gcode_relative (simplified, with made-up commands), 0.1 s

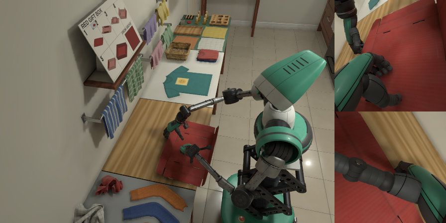R 603 -60 10, -14 -7 -99, 91 39 -15, 67, tips 122 1 31, 23 81 106, 4 84 111, -13 78 106, -32 97 106. L 474 91 24, 1 -1 -100, -48 88 -1, 57, tips 15 -10 124, 21 -82 125, 4 -82 124, -13 -83 122, -27 -85 110. Base. Camera 289 1028 1303, 23 -70 -68, -96 -26 -6

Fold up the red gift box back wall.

T1 G91 G1 X0.0 Y0.0 Z0.0 A0.0 B0.0 C0.0 S65.6
T2 G91 G1 X-0.8 Y0.5 Z-3.0 A0.0 B0.0 C0.0 S57.5
T2 M100 (middle) 0.0 -1.2 0.6
